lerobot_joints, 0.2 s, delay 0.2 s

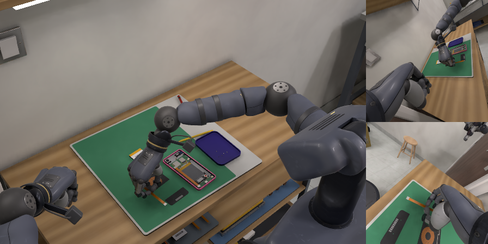R joints 92 9 -100 74 124 -55 -42, 501 107 830, -12 -2 -99, -11 99 0, 0, tips 18 37 106, 19 53 108, 6 44 66, -10 41 59, -22 40 54. L joints 83 86 -65 107 123 -61 -33, 478 331 999, 17 -23 -96, -59 75 -29, 0, tips 21 -44 80, 17 -48 125, 6 -44 74, -10 -40 66, -22 -39 60. Torso joints 558. Base. Camera -167 533 1796, 59 -47 -66, -61 -79 2
{"right_j1.pos": 92.1, "right_j2.pos": 9.4, "right_j3.pos": -99.9, "right_j4.pos": 73.8, "right_j5.pos": 124.3, "right_j6.pos": -55.5, "right_j7.pos": -41.6, "right_grip.pos": 0, "right_thumb_x.pos": 17.5, "right_thumb_y.pos": 37.0, "right_thumb_z.pos": 105.9, "right_index_x.pos": 18.9, "right_index_y.pos": 53.4, "right_index_z.pos": 107.6, "right_middle_x.pos": 6.2, "right_middle_y.pos": 44.1, "right_middle_z.pos": 66.2, "right_ring_x.pos": -10.3, "right_ring_y.pos": 41.5, "right_ring_z.pos": 59.1, "right_little_x.pos": -21.6, "right_little_y.pos": 40.3, "right_little_z.pos": 53.5, "left_j1.pos": 83.1, "left_j2.pos": 85.9, "left_j3.pos": -65.0, "left_j4.pos": 107.0, "left_j5.pos": 122.7, "left_j6.pos": -60.9, "left_j7.pos": -33.1, "left_grip.pos": 0, "left_thumb_x.pos": 20.8, "left_thumb_y.pos": -44.4, "left_thumb_z.pos": 80.0, "left_index_x.pos": 17.1, "left_index_y.pos": -48.4, "left_index_z.pos": 124.7, "left_middle_x.pos": 5.9, "left_middle_y.pos": -43.5, "left_middle_z.pos": 74.4, "left_ring_x.pos": -9.8, "left_ring_y.pos": -40.1, "left_ring_z.pos": 66.4, "left_little_x.pos": -22.4, "left_little_y.pos": -38.7, "left_little_z.pos": 59.7, "t1.pos": 558.0, "forward.pos": 0.0, "left.pos": 0.0, "turn_left.pos": 0.0}

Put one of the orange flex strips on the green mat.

{"right_j1.pos": 89.2, "right_j2.pos": 7.2, "right_j3.pos": -99.9, "right_j4.pos": 71.6, "right_j5.pos": 122.9, "right_j6.pos": -54.0, "right_j7.pos": -42.3, "right_grip.pos": 1, "right_thumb_x.pos": 17.8, "right_thumb_y.pos": 39.2, "right_thumb_z.pos": 104.5, "right_index_x.pos": 19.2, "right_index_y.pos": 51.5, "right_index_z.pos": 105.9, "right_middle_x.pos": 6.1, "right_middle_y.pos": 44.1, "right_middle_z.pos": 66.7, "right_ring_x.pos": -10.6, "right_ring_y.pos": 41.7, "right_ring_z.pos": 59.0, "right_little_x.pos": -21.1, "right_little_y.pos": 40.3, "right_little_z.pos": 53.3, "left_j1.pos": 83.0, "left_j2.pos": 86.0, "left_j3.pos": -65.0, "left_j4.pos": 107.0, "left_j5.pos": 122.8, "left_j6.pos": -60.8, "left_j7.pos": -33.2, "left_grip.pos": 0, "left_thumb_x.pos": 20.8, "left_thumb_y.pos": -44.5, "left_thumb_z.pos": 79.8, "left_index_x.pos": 17.0, "left_index_y.pos": -49.0, "left_index_z.pos": 124.7, "left_middle_x.pos": 5.8, "left_middle_y.pos": -43.3, "left_middle_z.pos": 73.9, "left_ring_x.pos": -9.8, "left_ring_y.pos": -40.3, "left_ring_z.pos": 66.4, "left_little_x.pos": -22.2, "left_little_y.pos": -38.6, "left_little_z.pos": 60.4, "t1.pos": 558.2, "forward.pos": 0.0, "left.pos": 0.0, "turn_left.pos": 0.0}
